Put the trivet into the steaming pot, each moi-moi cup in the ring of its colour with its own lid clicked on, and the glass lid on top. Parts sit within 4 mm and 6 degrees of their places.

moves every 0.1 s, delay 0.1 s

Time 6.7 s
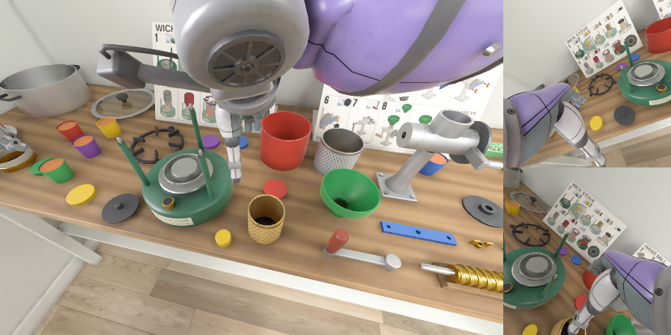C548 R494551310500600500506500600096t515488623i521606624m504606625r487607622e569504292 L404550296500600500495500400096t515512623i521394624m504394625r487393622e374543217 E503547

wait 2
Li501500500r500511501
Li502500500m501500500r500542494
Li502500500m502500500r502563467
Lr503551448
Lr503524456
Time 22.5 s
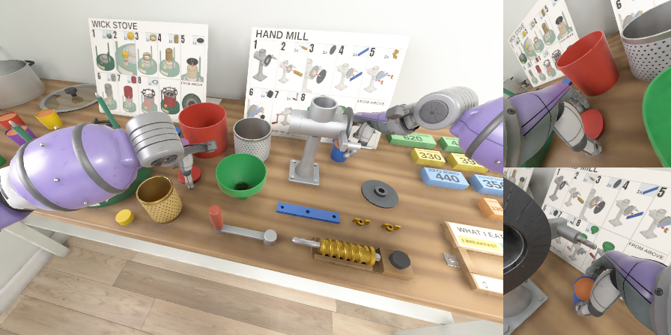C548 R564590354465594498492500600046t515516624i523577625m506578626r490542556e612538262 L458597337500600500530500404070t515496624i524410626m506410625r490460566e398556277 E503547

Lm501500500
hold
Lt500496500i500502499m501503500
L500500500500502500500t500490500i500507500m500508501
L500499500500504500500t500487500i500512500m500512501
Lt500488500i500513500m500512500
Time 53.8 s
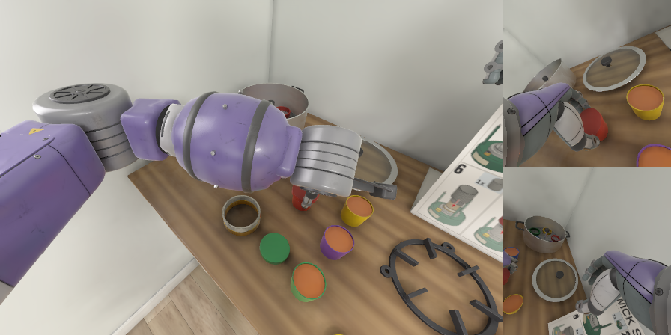C548 R588527314500600500496500600040t515519625i524574625m507574625r490540566e623519236 L530587314500600501478501403051t515486624i523420625m505420625r490457556e449537304 E503547

L498498500e499494500
L496490502499497500500
L492480505499494500500
L483472512500490500500
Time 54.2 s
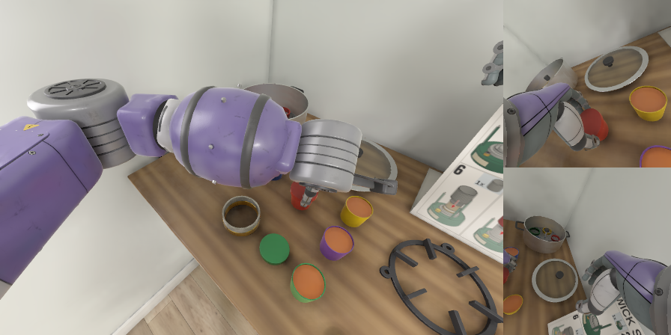C548 R588528314500600500496500600040t515519625i524574625m507574625r490540566e623519235 L528585315500600500480500402051t515486624i523420625m505420625r490457556e449535304 E503547

L474469518500487500500
R500500500 L466469523500485500500
L463472526500485500500e475482498
L461473527500485500500
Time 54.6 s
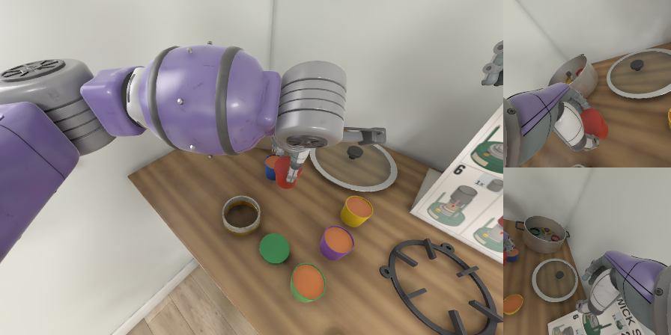C548 R588528314500600500496500600040t515519625i524574625m507574625r490540566e623519235 L517573323500600500499500400051t515486624i523420625m505420625r490457556e443530304 E503547

L461474527500485500500
L463475526500486501500e478480494
L466479523500487501500e481474493
L472482519500489500500
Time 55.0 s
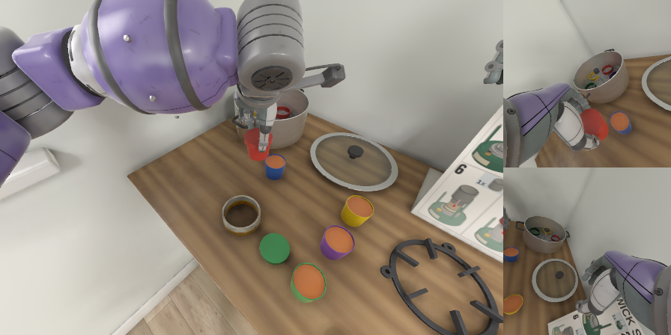C548 R588527314500600500496500600040t515519625i524574625m507574625r490540566e623519235 L501562334500600500520500402051t515486624i523420625m505420625r490457556e432523302 E503547

L480488513500492500500
L490493507
L497498503501498501500
hold
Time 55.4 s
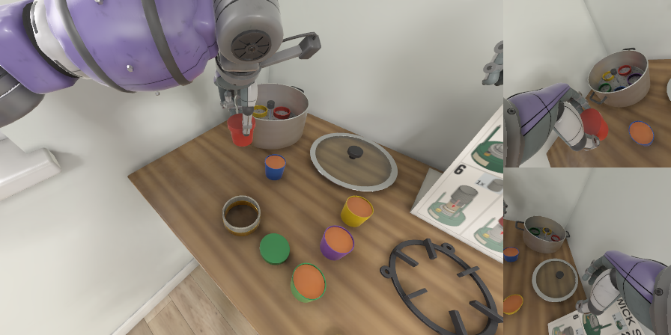C548 R588527314500600500496500600040t515519625i524574625m507574625r490540566e623519235 L494558338500600500529500404051t515486624i523420625m505420625r490457556e427517300 E503547

hold
hold
hold
B501500496
B504501486
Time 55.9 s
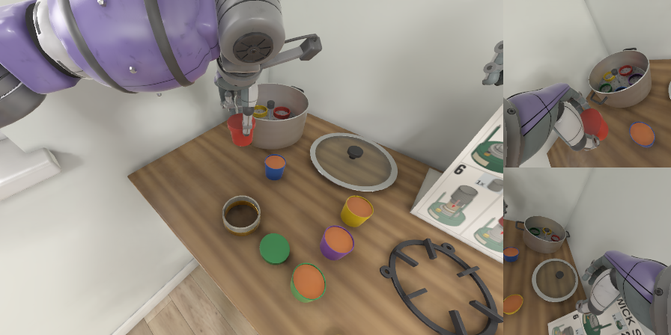C548 R588527314500600500496500600040t515519625i524574625m507574625r490540566e623519235 L494558339500600500530501405051t515486624i523420625m505420625r490457556e428517300 E503547

B508501470
B512501455
B516502441
B518502434
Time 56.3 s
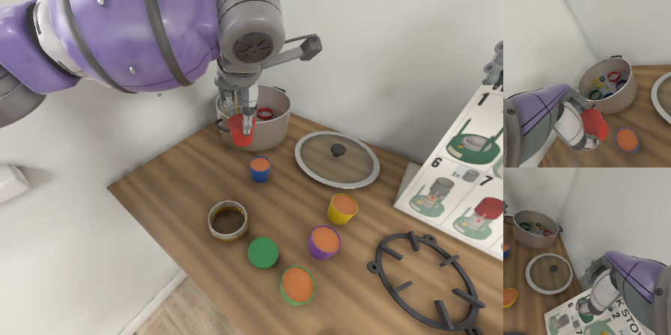C548 R588527314500600500496500600040t515519625i524574625m507574625r490540566e622519237 L494558339500600500530500404051t515486624i523420625m505420625r490457556e426517298 E503547

B520502427
B521502425
B520502428
B518502433
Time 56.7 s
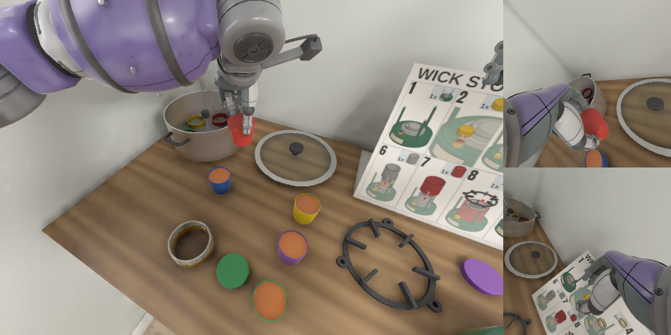C548 R588527314500600500496500600040t515519625i524574625m507574625r490540566e622519237 L494558339500600500530500404051t515486624i523420625m505420625r490457556e425517297 E503547

B515502443
B512501457
B508501470
B503500486
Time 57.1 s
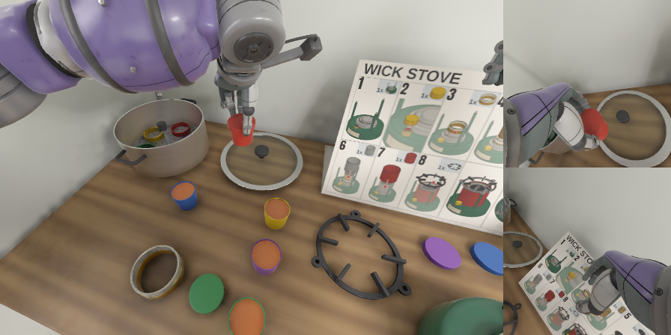C548 R588527314500600500496500600040t515519625i524574625m507574625r490540566e622519236 L494558339500600500530500405051t515486624i523420625m505420625r490457556e427517299 E503547

hold
hold
hold
hold
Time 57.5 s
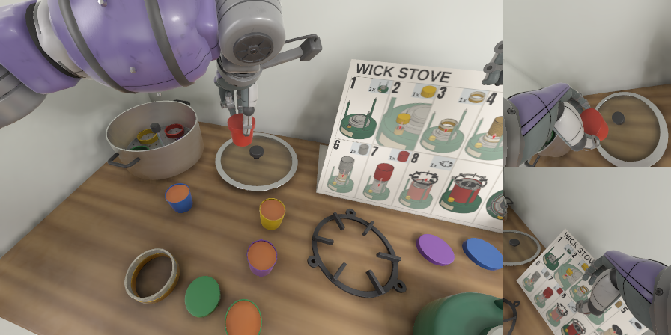C548 R588527314500600500496500600040t515519625i524574625m507574625r490540566e623519235 L494558339500600500530501404051t515486624i523420625m505420625r490457556e428517301 E503547

L490499507500496500500
L479497514500491500500
L467496523500486500500
L459495528500483500500
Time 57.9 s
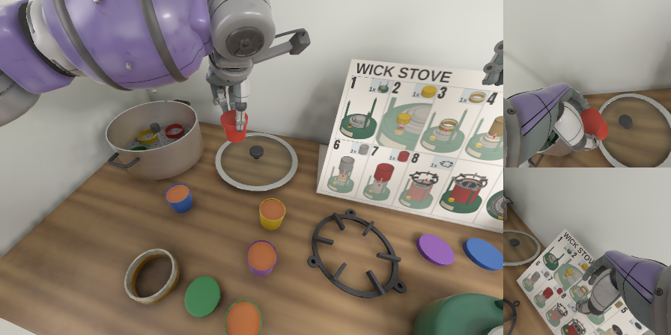C548 R588527314500600500496500600040t515519625i524574625m507574625r490540566e623519235 L489557343500600500538500407051t515486624i523420625m505420625r490457556e426518300 E503547

L455495531500481500500e488496495
L454494532500480500500
L455494532500481500500
L454494532500481500500
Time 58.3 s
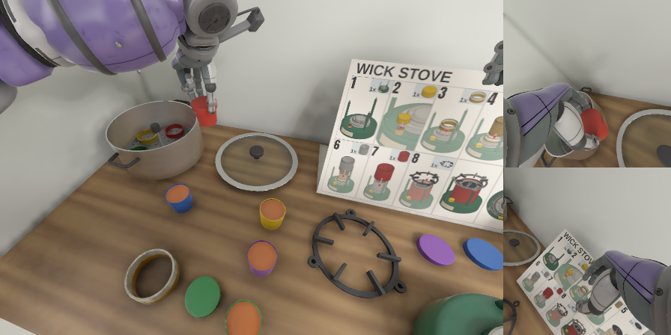C548 R588527314500600500496500600040t515519625i524574625m507574625r490540566e623519235 L470555356500600499561500421051t515486624i523420625m505420625r490457556e421517298 E503547

L453494532501480500500
L454495531501480500500
L457498530501481501500e509495503
L458502529500482501500
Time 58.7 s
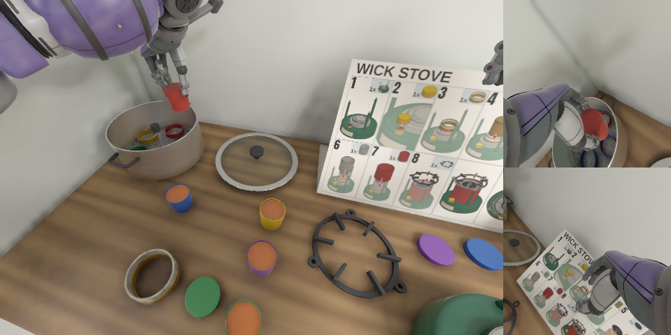C548 R588527314500600500496500600040t515519625i524574625m507574625r490540566e623519235 L451553369501600499581499441051t515486624i523420625m505420625r490457556e421517298 E503547

L468507523501486501500
L481511514501490501500
L492510507
L498504502501498500500
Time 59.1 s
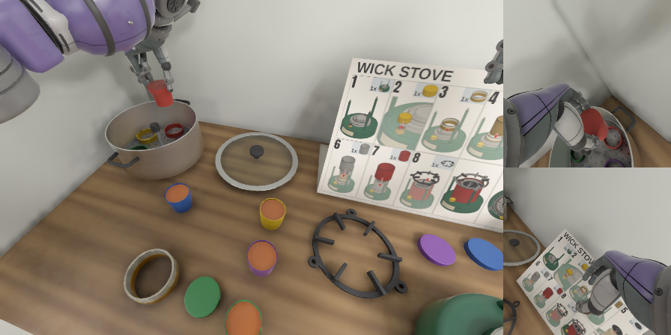C548 R588527313500600500496500600040t515519625i524574625m507574625r490540566e623519235 L439556377500600499591500458051t515486624i523420625m505420625r490457556e427517300 E503547

hold
Lt502463490i499518497
L500501500t501466492i499517498m501517496
L500509500t501471494i499514498m501515496
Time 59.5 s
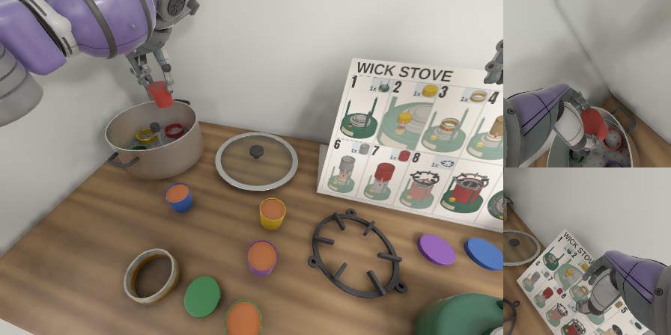C548 R588527313500600500496500600040t515519625i524574625m507574625r490540566e623519235 L439556377500600500591500458051t515486624i524420625m505420625r490457556e427517300 E503547

L501519500t501475496i499512499m501513497
L501529500t502477496i499510499m500512497
L500533500t502479497i499509499m500510498
L500535500t502480497i498508499
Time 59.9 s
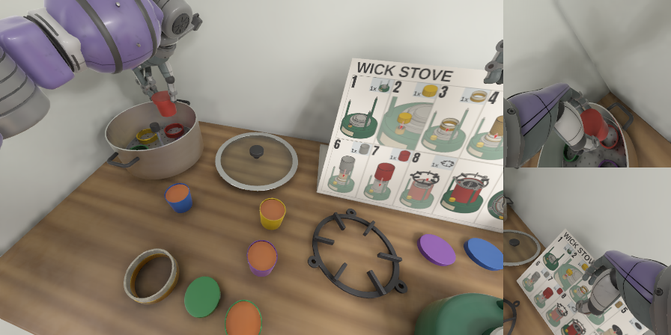C548 R588527313500600500496500600040t515519625i524574625m507574625r490540566e623519235 L439565377500600500591500458052t514487624i524420625m506420625r490457556e426521300 E503547

L500532500t502481497m500509498
L500525500t501484498i499507499m500508498
L500518500e501505501
L500513500t501484498
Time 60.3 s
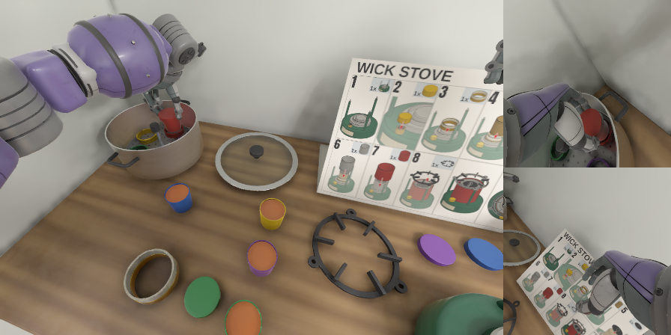C548 R588527313500600500496500600040t515519625i524574625m507574625r490540566e623519235 L439578378500600500591500458053t515487624i524420625m506419625r490457556e425528300 E503547

L500510500
hold
L500501500
hold
